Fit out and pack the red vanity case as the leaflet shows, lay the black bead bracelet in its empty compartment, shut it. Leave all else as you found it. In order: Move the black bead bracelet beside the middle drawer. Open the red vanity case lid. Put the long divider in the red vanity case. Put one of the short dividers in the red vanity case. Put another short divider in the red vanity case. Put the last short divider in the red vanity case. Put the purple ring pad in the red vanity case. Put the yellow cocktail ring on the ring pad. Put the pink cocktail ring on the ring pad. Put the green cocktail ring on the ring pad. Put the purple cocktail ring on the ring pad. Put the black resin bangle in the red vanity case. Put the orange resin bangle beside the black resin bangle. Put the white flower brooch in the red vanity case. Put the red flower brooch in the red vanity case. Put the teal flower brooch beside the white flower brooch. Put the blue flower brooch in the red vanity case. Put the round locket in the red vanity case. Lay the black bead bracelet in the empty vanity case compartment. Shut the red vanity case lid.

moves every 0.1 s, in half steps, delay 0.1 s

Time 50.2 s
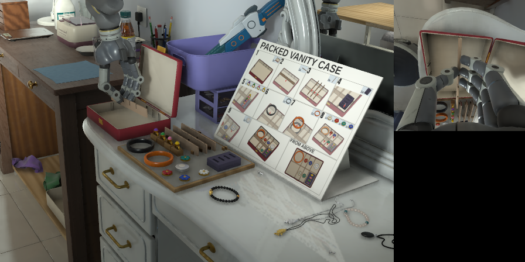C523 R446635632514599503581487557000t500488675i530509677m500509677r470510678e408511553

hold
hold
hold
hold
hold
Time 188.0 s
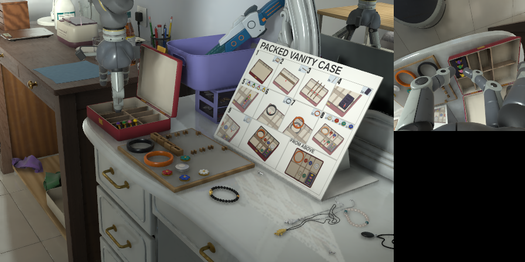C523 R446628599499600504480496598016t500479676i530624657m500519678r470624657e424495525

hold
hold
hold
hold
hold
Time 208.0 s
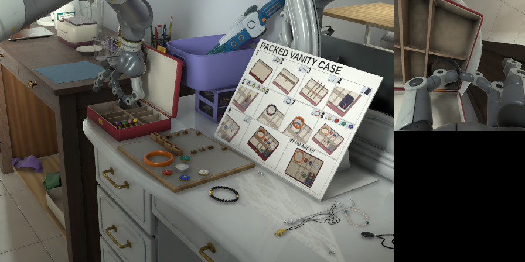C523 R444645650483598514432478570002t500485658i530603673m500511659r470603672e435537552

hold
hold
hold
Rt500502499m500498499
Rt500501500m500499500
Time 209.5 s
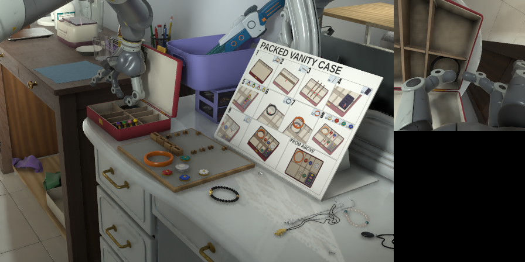C523 R444645650483598514432478570012t500481658i530621660m500517660r470621660e435537552

Ri500503497
Rr500502498
R499492498
R499472498i500505496
R490450492i500505496
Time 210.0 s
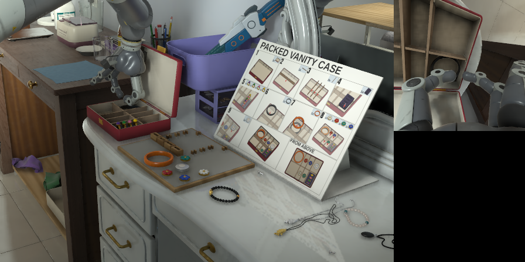C523 R444643649483598514432478570012t500481658i530620661m500517660r470624657e435536552

R469434480
R463432457499498498500
R482444428496498498500
R506462402495500496500
R530484392494500495500
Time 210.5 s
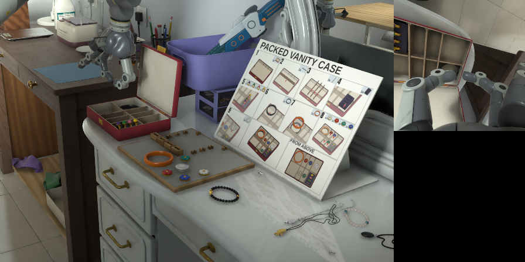C523 R439628637485598513431480570012t500481658i530625657m500517660r470625657e434518543

R543496389492498496500
R548502390492498496500e515460434
R550502388493498493500
R549502387493500493500
R545502389494500495500
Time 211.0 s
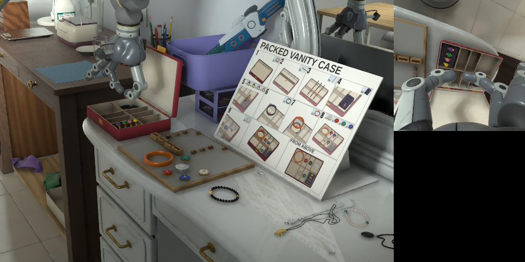C523 R451626606491599508429488569012t500481658i530625657m500517660r470625657e436503524

R548502390492498496500
R548502390491498494500
R548502390493500493500
R544506395494500495500
R542518401494498495500
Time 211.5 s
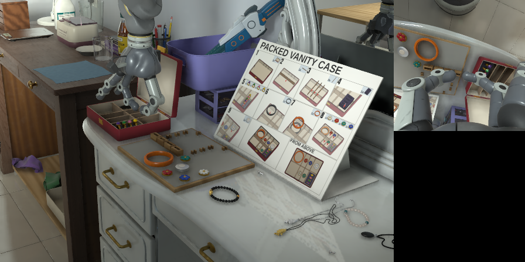C523 R466627572497600502428496569012t500481658i530625657m500517660r470625657e435492505

R535534423494498495500
R516548460
R505550489
R500528500
R500506500
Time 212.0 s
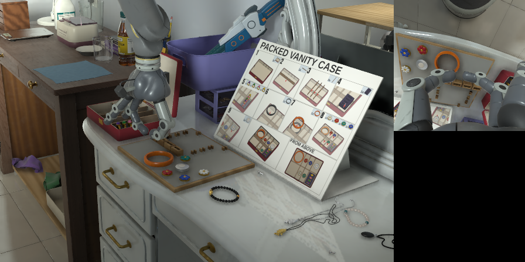C523 R471638562499600500427500569012t500481658i530625657m500517660r470625657e439495504

hold
hold
hold
hold
hold
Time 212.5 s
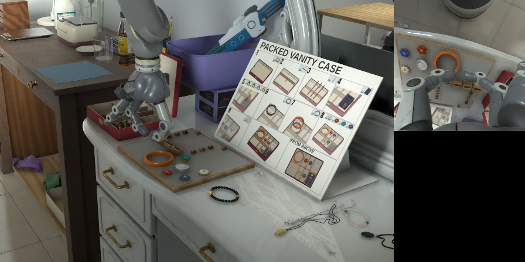C523 R470638562500600500427500569012t500481658i530625657m500517660r470625657e439495504

hold
hold
hold
hold
hold
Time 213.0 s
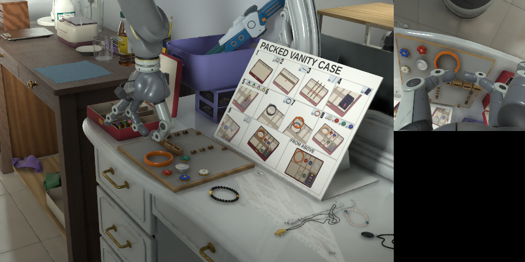C523 R470638562500600500427500569012t500481658i530625657m500517660r470625657e439495504

hold
hold
R500522500
R500544500
R500550500
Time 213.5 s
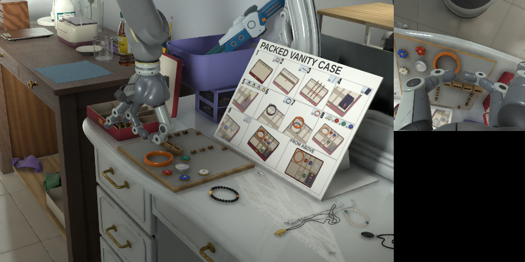C523 R470641561500600500427500569012t500481658i530625657m500517660r470625657e440496505

R500544500
R502532499
R500522500
hold
hold
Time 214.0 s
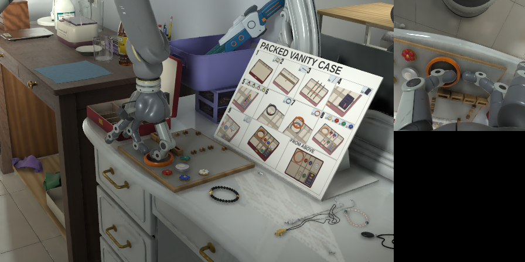C523 R471651562500600500427500569012t500481658i530625657m500517660r470625657e444502509

hold
hold
hold
hold
hold
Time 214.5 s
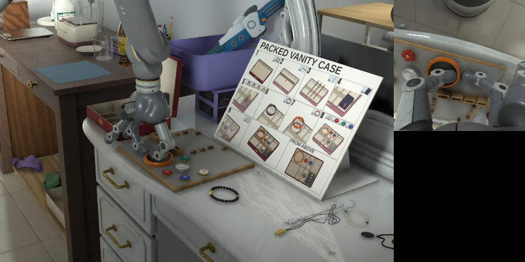C523 R471651562500600500427500569012t500481658i530625657m500517660r470625657e444502509

hold
hold
hold
hold
hold
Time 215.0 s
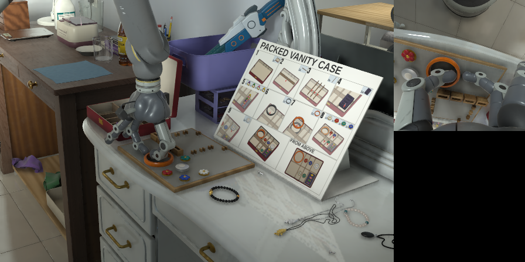C523 R471650562500600500427500569012t500481658i530625657m500517660r470625657e444502509

hold
Rt500505500m500495500
hold
Rt500505500m500495500
Rt500504500m500495500
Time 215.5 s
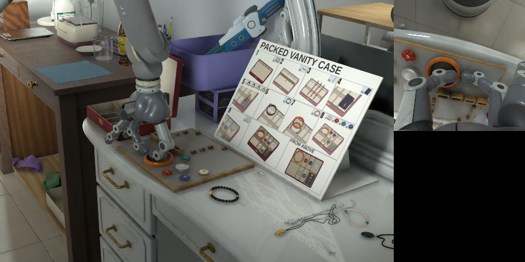C523 R471651562500600500427500569004t500485658i530625657m500512660r470625657e444502509

Rt500499500m500495500
Rt500500499i500499501m500498499r500499501
R500502500t500501498i500496504m500497497r500495504
Ri500492506r500493506
Rt500504498i500492507m500496498r500492506
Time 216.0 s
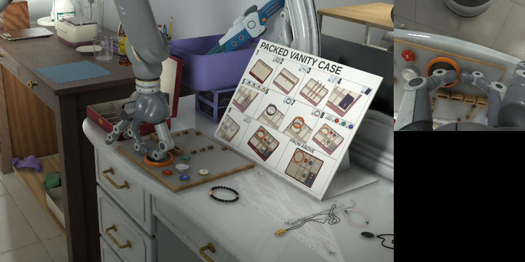C523 R471651562500600500427500569002t500485658i530623659m500511660r470622659e444502509

Rt500503499i500492506r500492506
Ri500492506r500492506
Ri500496503r500493505
Ri500501499r500493505
Rr500493505
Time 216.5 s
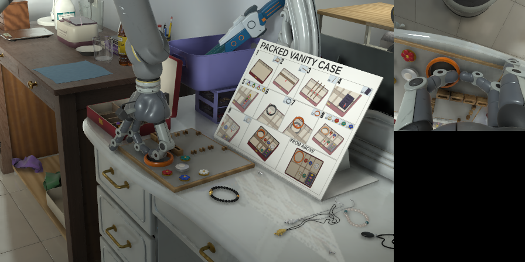C523 R471651562500600500427500569001t500486657i530609670m500510660r470611667e444502509

Rr500493504
R500494500
R502486499
R501480497
R501478497
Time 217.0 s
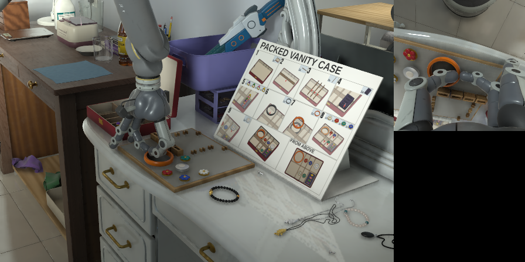C523 R471649562500600500427500569001t500486658i530607671m500510660r470605671e444501509

R500466500
R498452501
R500444500
R500446500
R500464500
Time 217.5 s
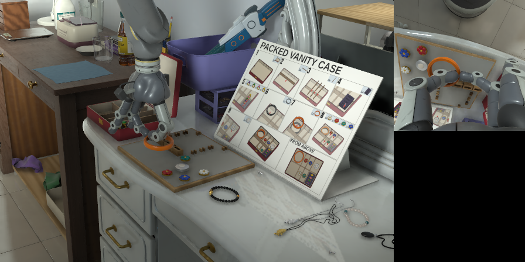C523 R471637562500600500427500569001t500486658i530607671m500510660r470603672e439495504

R500488500
hold
hold
hold
hold
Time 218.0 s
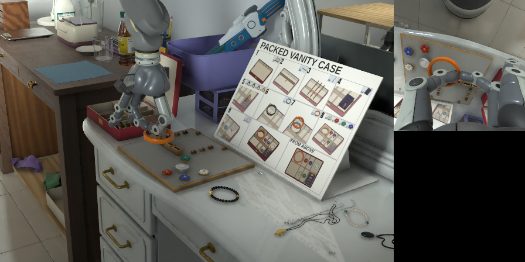C523 R471634562500600500427500569001t500486658i530607671m500510660r470603672e437493503

hold
hold
hold
hold
hold
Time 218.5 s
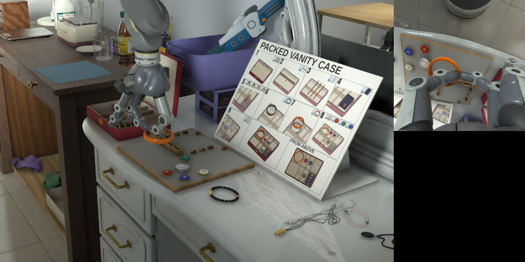C523 R471634562500600500427500569001t500486658i530607671m500510660r470603672e437493503

hold
hold
hold
hold
hold
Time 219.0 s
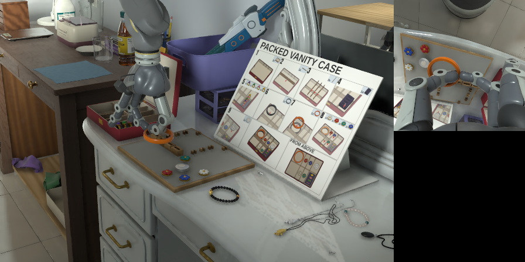C523 R471634562500600500427500569001t500486658i530607671m500510660r470603672e437493503

hold
R489498534
R480498570503502501500
R474498590504502502500
R472498597
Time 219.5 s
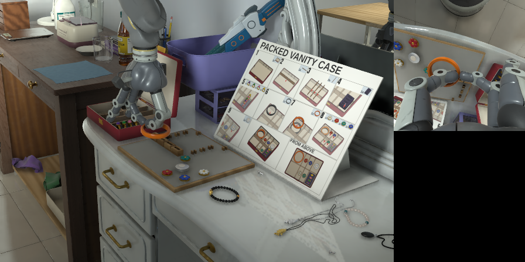C523 R467634572499600501428499569001t500486658i530607671m500510660r470603672e437494506

R471498600502500503500
R470498601504502502500
R471498600504502502500
R473496598504500502500
R473498598505500504500
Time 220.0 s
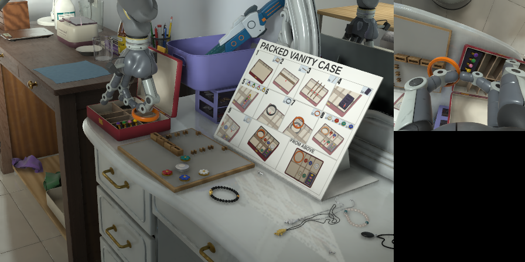C523 R458633602496600503429495570001t500486658i530607671m500510660r470603672e437504525

R470498598
R470498598504502502500
R471498600504502502500
R473498598504500502500
R470498598507500503500
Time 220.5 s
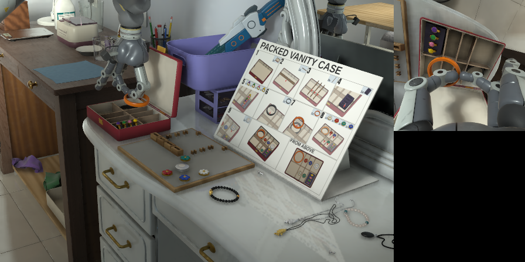C523 R451632628493600505430492571001t500486658i530607671m500510660r470603672e435514538

R470502598
R474508590504502502500
R483530560
R493544529
R500530510504500499500
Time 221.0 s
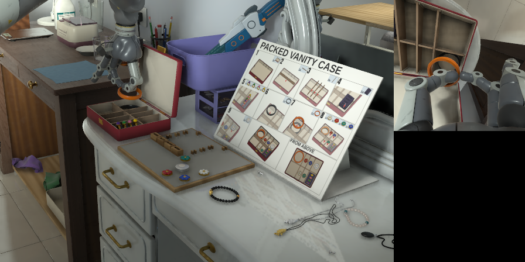C523 R444638650491599508431488571001t500486658i530607671m500510660r470603672e429533555

R499510503
hold
hold
hold
hold
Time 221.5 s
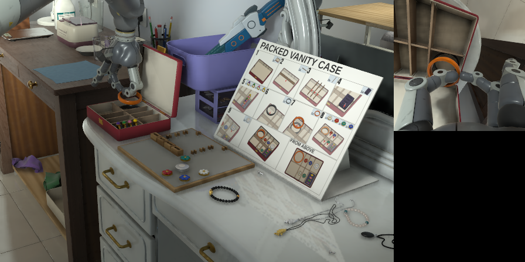C523 R444639650491599509431487571001t500486658i530607671m500510660r470603672e430533555

hold
hold
hold
hold
hold
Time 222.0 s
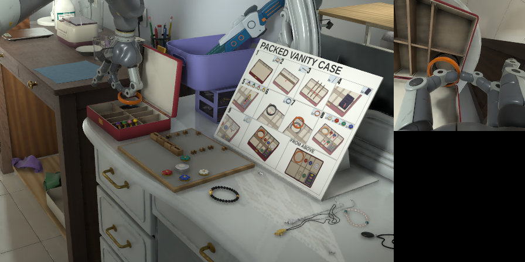C523 R444639650491599509431487571001t500486658i530607671m500510660r470603672e430533555

hold
hold
hold
R500512500
R500524500
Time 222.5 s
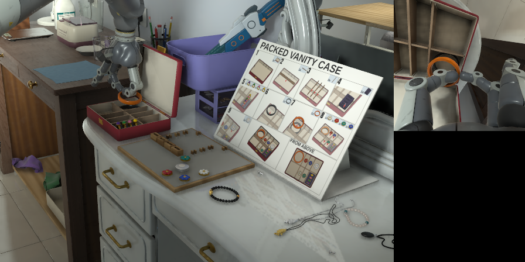C523 R444640650491599509431487571001t500486658i530607671m500510660r470603672e430534555

R500526500
R500518500
R499510498
hold
hold
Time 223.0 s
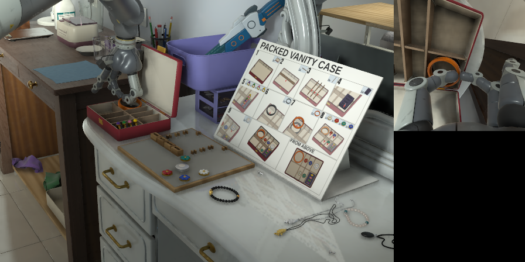C523 R444645650491599509431487571001t500486658i530607671m500510660r470603672e430536556

R500498500
hold
hold
hold
hold
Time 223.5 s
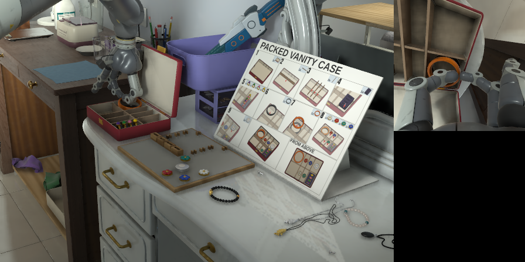C523 R444645650491599509431487571001t500486658i530607671m500510660r470603672e430536556

hold
hold
hold
hold
hold
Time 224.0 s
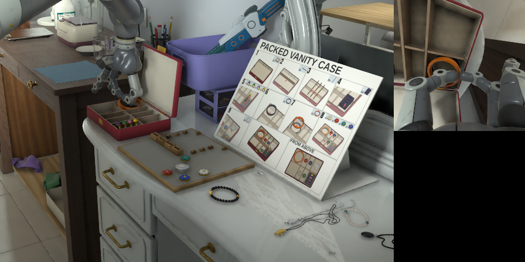C523 R444645650491599509431487571001t500486658i530607671m500510660r470603672e430536556

hold
hold
hold
hold
hold
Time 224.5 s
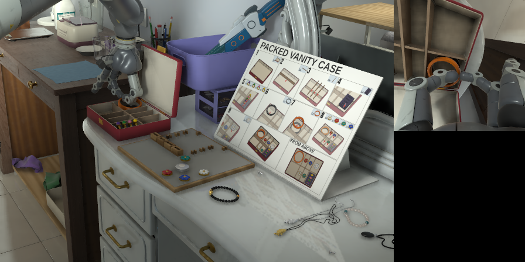C523 R444645650491599509431487571001t500486658i530607671m500510660r470603672e430536556

Ri500505496
Rt500501500i500502499m500498499
Rt500499500i500501500m500501500
Rt500498500m500502500
Rt500497500m500503500
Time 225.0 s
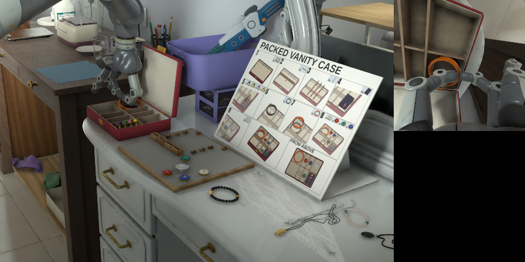C523 R444645650491599509431487571003t500485658i530608671m500512660r470603672e430536556

Rt500496500m500504500
Rt500489500i500508494m500512500r500510494
Rt500491500i500512491r500515490
Ri500509493r500517489
Ri500513489r500511492
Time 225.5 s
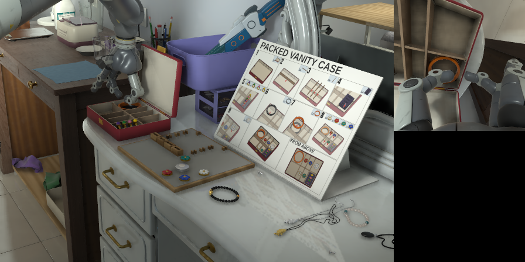C523 R444645650491599509431487571023t500476658i530612667m500522660r470614665e430536556

Ri500511491r500507494
Ri500511491r500503497
Ri500508493r500503497
Rr500503497
Rr500503497
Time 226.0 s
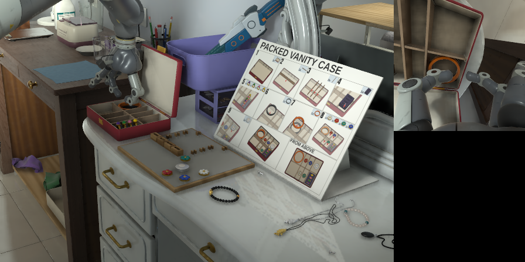C523 R444645650491599509431487571027t500474658i530623658m500524660r470619662e430536556

Rr500503497
Ri500502498r500507494
R499484498
R495460496r500508493
R480438485i500503497r500503497
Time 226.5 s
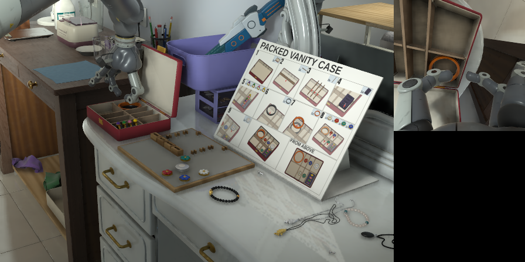C523 R443642650491599509431487571027t500474658i530623659m500524660r470623659e430535555

R461424468
R478432440
R514454411498500501500e524424428
R546478394497504502500
R565494390497510502500
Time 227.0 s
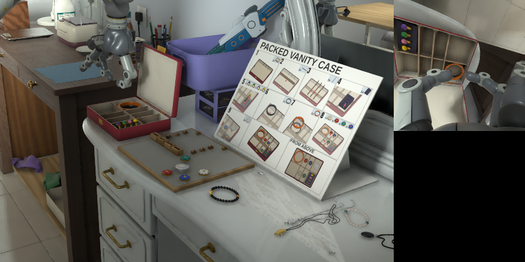C523 R441627634492599510431487571027t500474658i530623659m500524660r470625657e431515543

R569500392497518502500
R570502394496526501500
R572502393496532501500
R570502394496536501500
R570500394493540500500
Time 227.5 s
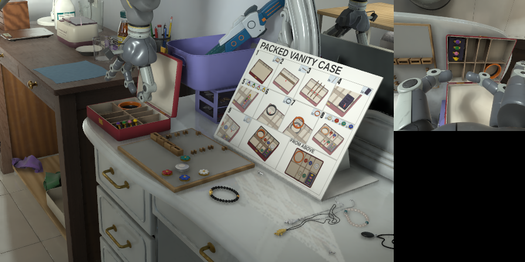C523 R463627601494599509452489587027t500474658i530623659m500524660r470625657e437501520

R570500394493542500500
R569500395494544499500
R570502394494546499500
R569502395493546500500
R569500395493546500500
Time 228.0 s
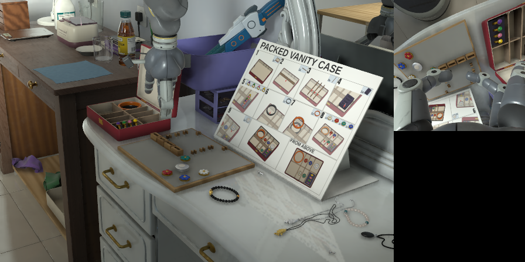C523 R481627575497600506490493599027t500474658i530623659m500524660r470625657e438496509

R569500395494546499500
R570500394494546499500
R568508398493544500500
R564516403494542499500
R546534432496530498500
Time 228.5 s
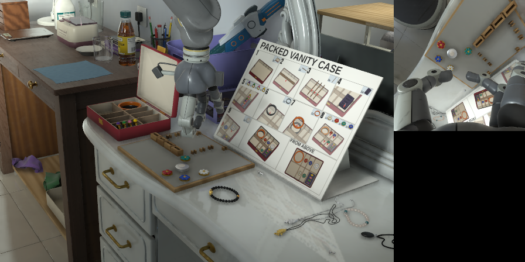C523 R502629543499600501537499593027t500474658i530623659m500524660r470625657e441495499

R520552469497514499500
R503546493
R500520500
hold
hold
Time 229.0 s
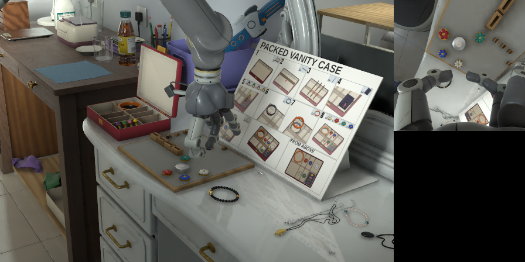C523 R505637538499600500543500590027t500474658i530622659m500524660r470625657e445499500

R499500503
hold
hold
hold
hold
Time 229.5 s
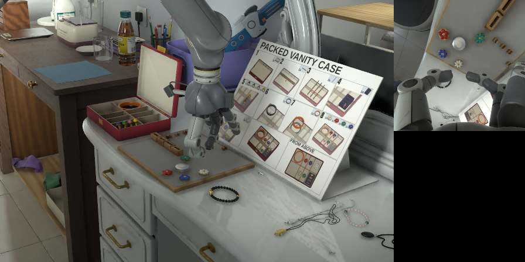C523 R505637539500600500543500590027t500474658i530622659m500524660r470625657e445499500

hold
hold
hold
hold
hold
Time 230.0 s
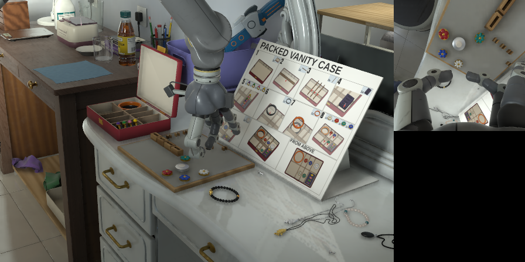C523 R505637539500600500543500590027t500474658i530622659m500524660r470625657e445499500

hold
hold
R500502500
R500522500
R499542498
